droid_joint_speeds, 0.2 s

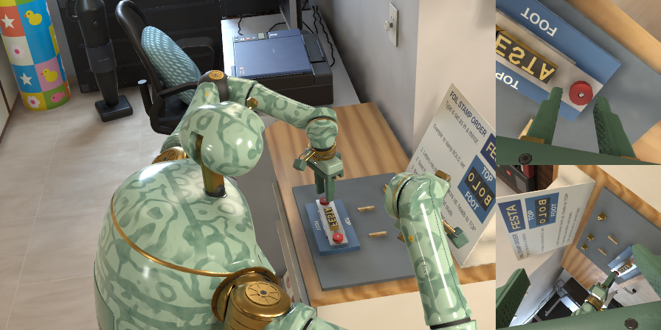R joints 90 49 -31 127 -129 110 -81, 504 -161 322, 53 53 -66, -68 -21 -71, 110. L joints 130 57 -121 111 -108 88 -149, 510 296 72, 1 -1 -100, -12 99 -1, 34. Torso joints 176. Camera -98 -987 1096, 25 80 -54, 93 -36 -10

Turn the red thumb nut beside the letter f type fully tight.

[0.01, -0.01, -0.01, 0.00, -0.01, 0.00, 0.00, 0.00, 0.18, 0.31, 0.22, 0.20, -0.06, 0.01, 0.71, 0.69, 0.000]
